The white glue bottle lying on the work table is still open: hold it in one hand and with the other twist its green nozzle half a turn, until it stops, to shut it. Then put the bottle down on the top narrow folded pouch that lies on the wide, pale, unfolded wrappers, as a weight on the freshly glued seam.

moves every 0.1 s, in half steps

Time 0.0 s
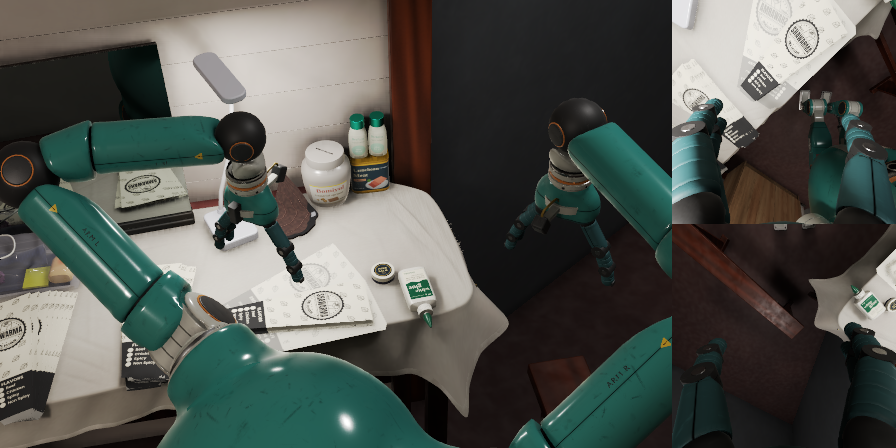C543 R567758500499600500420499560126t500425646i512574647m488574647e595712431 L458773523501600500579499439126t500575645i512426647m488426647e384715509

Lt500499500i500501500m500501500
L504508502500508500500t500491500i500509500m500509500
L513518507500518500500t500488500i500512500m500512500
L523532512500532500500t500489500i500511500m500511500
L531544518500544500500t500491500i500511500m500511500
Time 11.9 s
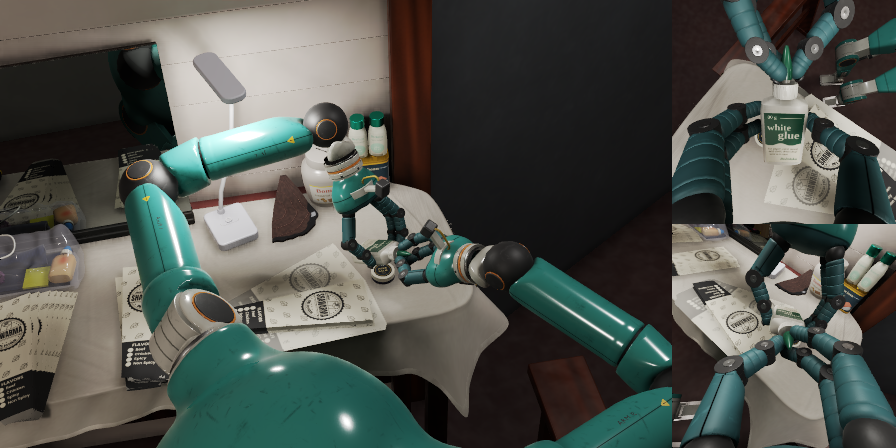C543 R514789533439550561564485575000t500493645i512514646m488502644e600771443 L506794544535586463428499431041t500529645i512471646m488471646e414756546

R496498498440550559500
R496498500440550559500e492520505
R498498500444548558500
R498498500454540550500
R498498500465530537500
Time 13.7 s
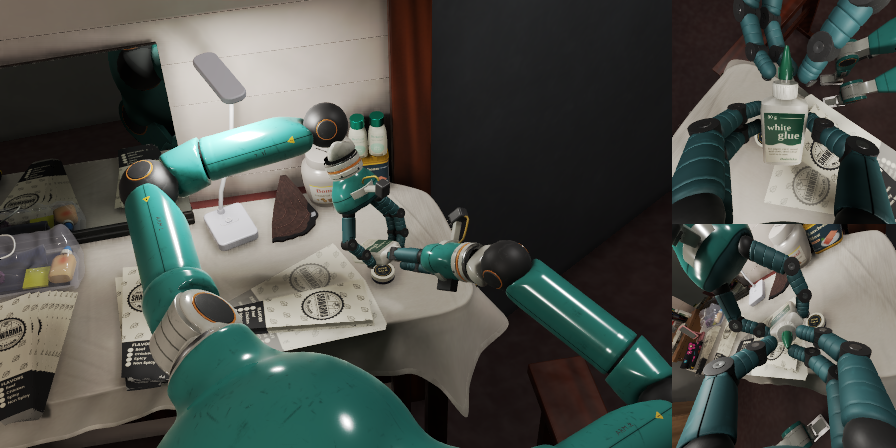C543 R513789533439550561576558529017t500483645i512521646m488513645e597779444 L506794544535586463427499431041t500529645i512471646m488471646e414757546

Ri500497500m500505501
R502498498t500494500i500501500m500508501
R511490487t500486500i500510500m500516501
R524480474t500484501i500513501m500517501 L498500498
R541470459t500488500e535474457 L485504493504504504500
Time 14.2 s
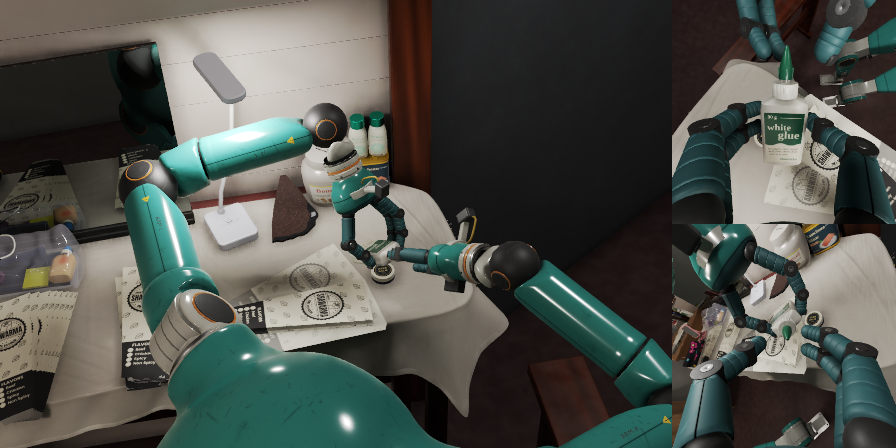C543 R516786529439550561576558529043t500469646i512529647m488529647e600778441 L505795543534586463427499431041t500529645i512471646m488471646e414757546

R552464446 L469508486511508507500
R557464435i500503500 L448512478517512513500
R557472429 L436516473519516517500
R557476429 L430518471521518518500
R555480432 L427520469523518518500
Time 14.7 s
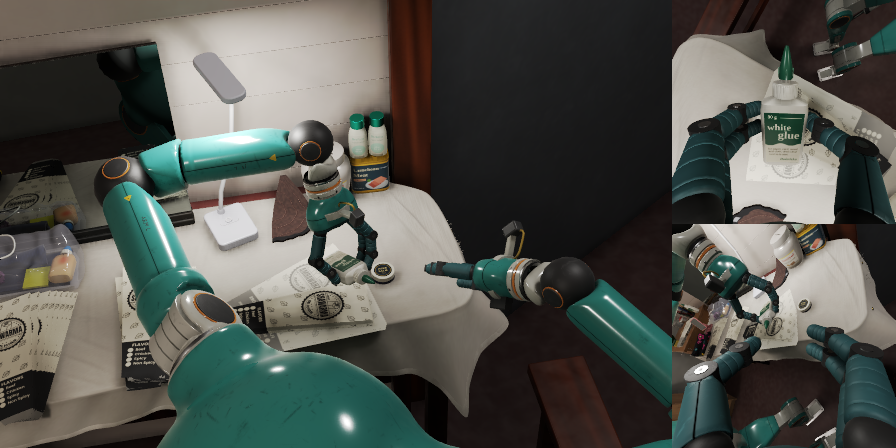C543 R532778511439550562577558528050t500466645i512533647m488533647e610771421 L490799537518595475419500442041t500529645i512471646m488471646e406751543

R548482440 L425520468524518520500
R538484449 L427520469524518520500
R529488464 L436524473521516516500
R520494476 L444528476517514515500
R509496489 L461538483511510511500
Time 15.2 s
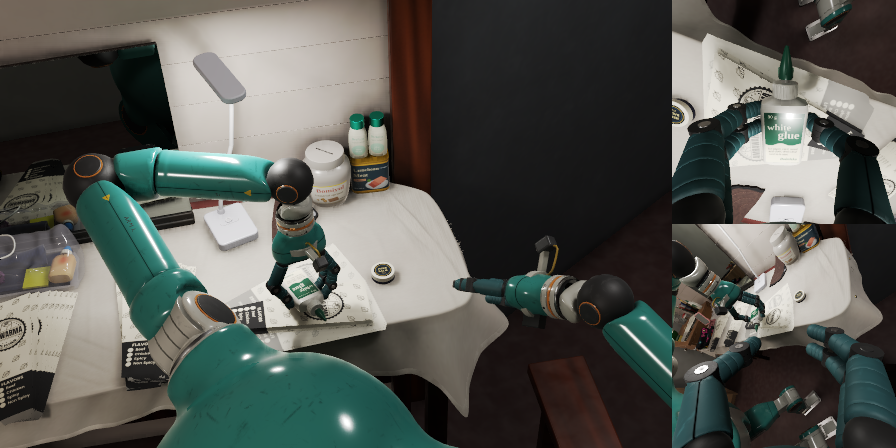C543 R540774501439550562577558529050t500466645i512533647m488533647e614767405 L472806531501600493411498454041t500529645i512471646m488471646e397744537

L477544490506506506500
R500500500 L490542495
L498532498
L500518500
hold
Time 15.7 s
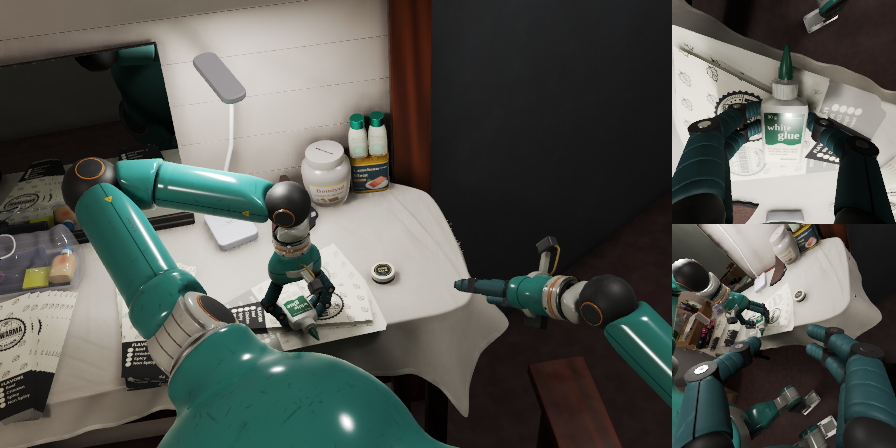C543 R540774500439550562576558529050t500466645i512533647m488533647e614767404 L470815530500600495411497455041t500529645i512471646m488471646e396746536

hold
hold
L502500500502500502500
L502504496504502502500
L502508494504502502500
L500510498
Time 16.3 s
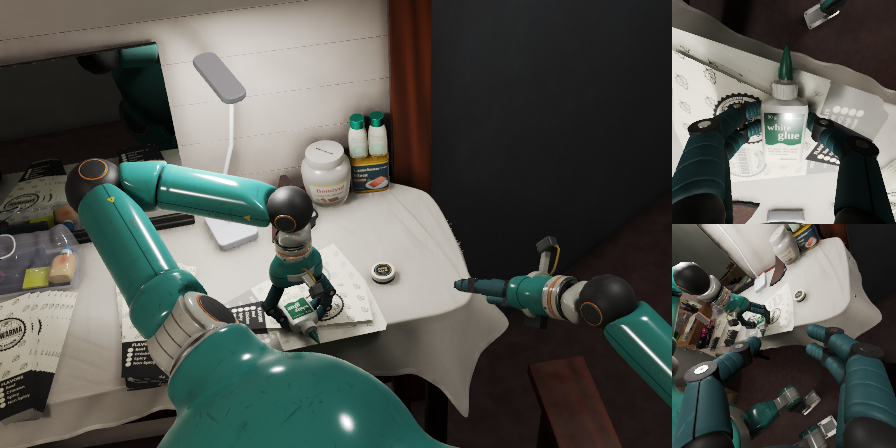C543 R540774500439550562576558529050t500466645i512533647m488533647e614767404 L470816529499600497410498456041t500529645i512471646m488471646e397747537

L498510500
L498510500
L500510500
L500498500
hold
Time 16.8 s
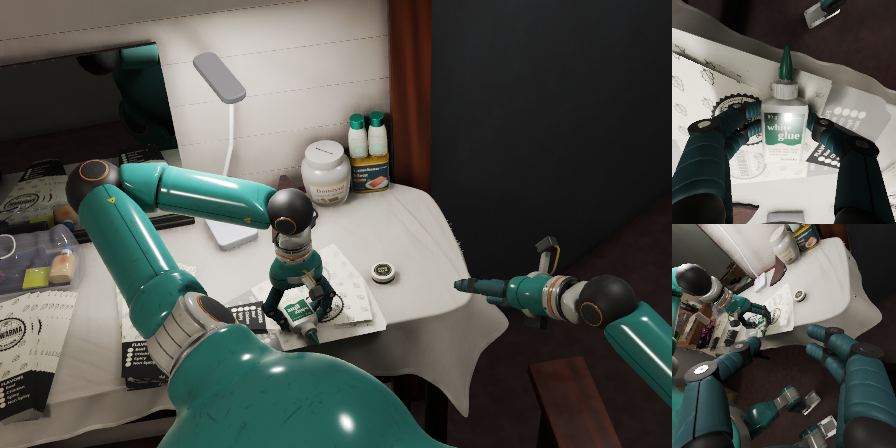C543 R540774500439550562576558529050t500466645i512533647m488533647e614767404 L470816529499600497410498456041t500529645i512471646m488471646e397748537

hold
hold
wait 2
Lt500477492i500517496m500517496
Lt500487496i500509498m500509498
Lt500502500i500497500m500498500
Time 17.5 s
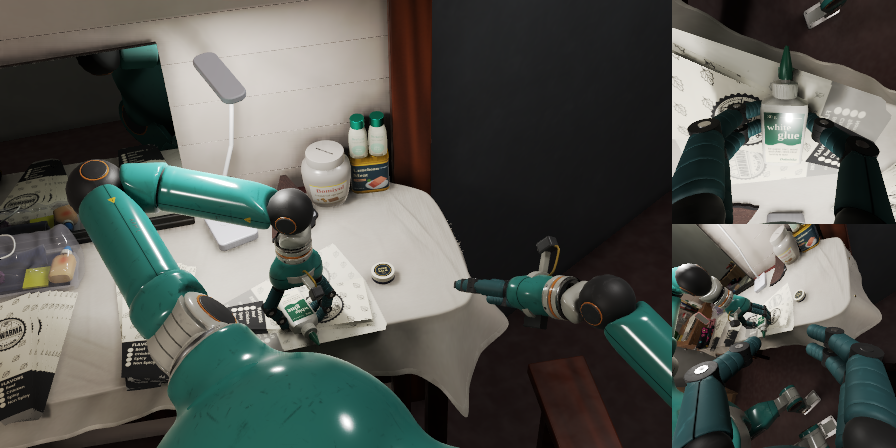C543 R540774500439550562576558529050t500466645i512533647m488533647e614767404 L470816529498600497410497456042t500529645i512471646m488471646e397748537

L500502500t500509500i500492500m500492500
Lt500509500i500491500m500492500
Lt500509500m500493500
L500500500t500503500
Lm500496501
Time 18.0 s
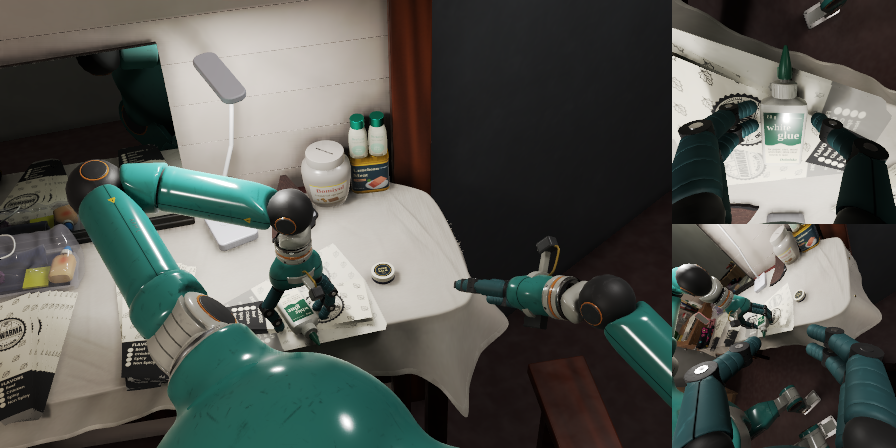C543 R540774500439550562576558529050t500466645i512533647m488533647e614767404 L470817529499600497410497456059t500539645i512463646m488463646e397748537

L500492500t500506500i500493500m500489500
L500474500t500514500i500485500m500479500
L506452500t500515500m500482499
L518432497t500510500i500490500m500491500
L532430494m500499500
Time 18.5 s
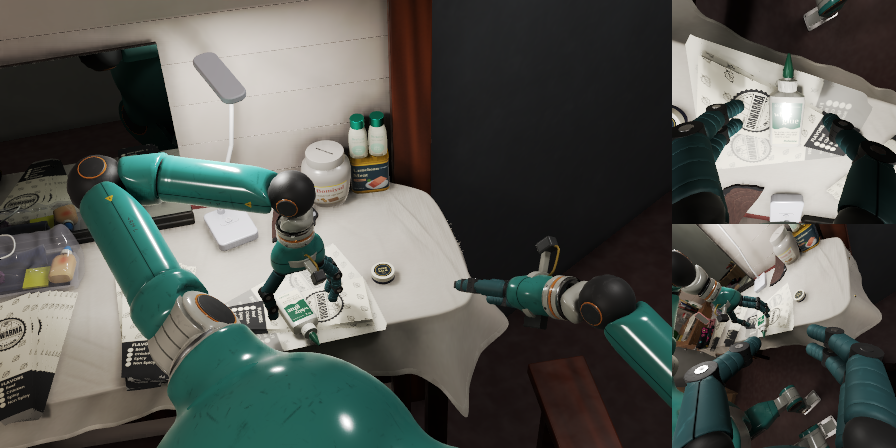C543 R540774500439550562576558529050t500466645i512533647m488533647e614767404 L472805529499600497410498456090t500553645i512448646m488445646e398746537

L543444491m500502500
L547462490500500500500m500502500
L539474491
L526484494
hold
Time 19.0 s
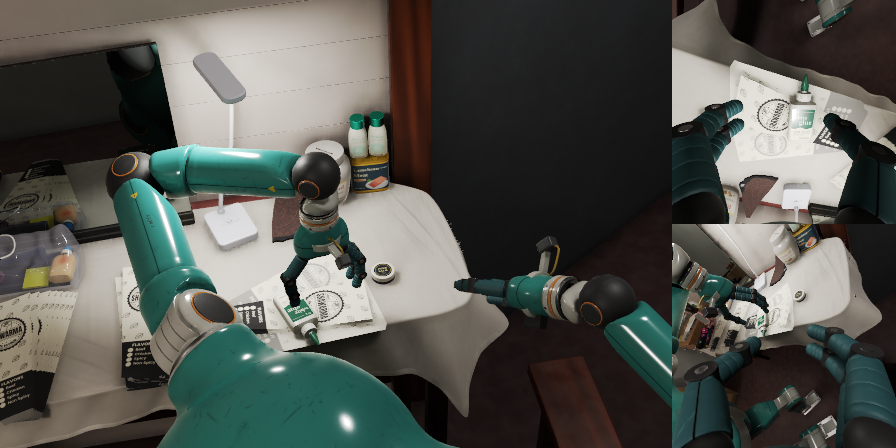C543 R540774500439550562576558529050t500466645i512533647m488533647e614767404 L482797526499600497410498456090t500554645i512447646m488447646e410751545

hold
L500500500
hold
hold
hold
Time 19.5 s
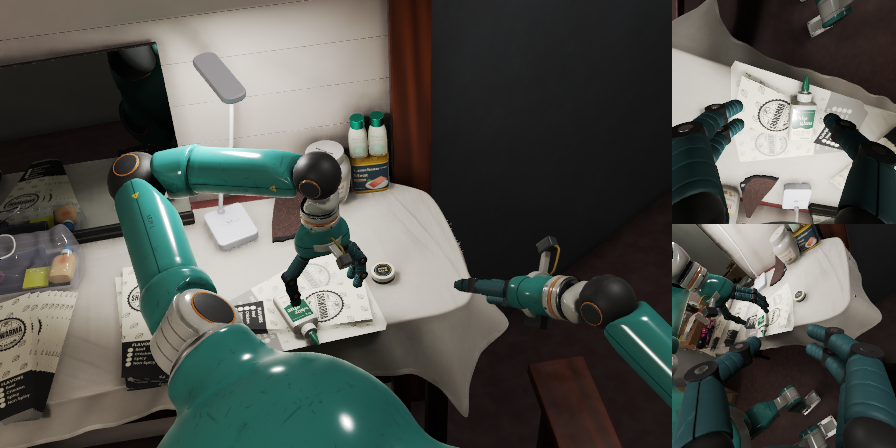C543 R540774500439550562576558529050t500466645i512533647m488533647e614767404 L482797526499600497410498456090t500554645i512447646m488447646e411751545

hold
hold
hold
hold
hold
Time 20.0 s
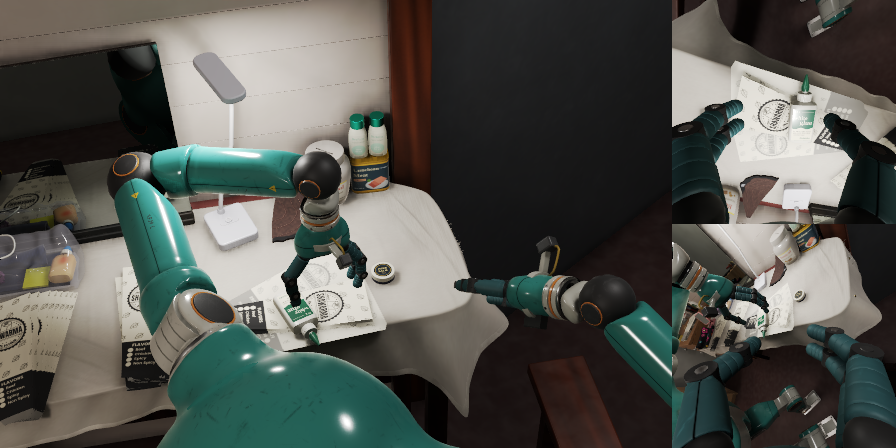C543 R540774500439550562576558529050t500466645i512533647m488533647e614767404 L482797526499600497410498456090t500554645i512447646m488447646e411751545

hold
hold
hold
hold
hold
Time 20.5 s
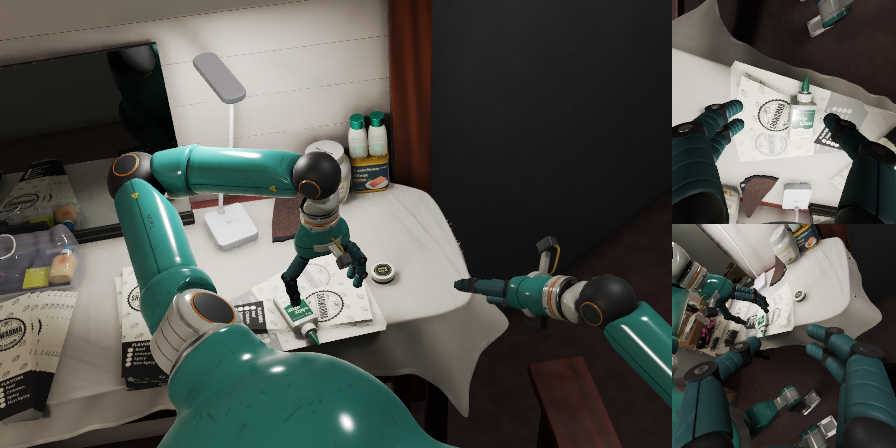C543 R540774500439550562576558529050t500466645i512533647m488533647e614767404 L482797526499600497410498456090t500554645i512447646m488447646e411751545

done
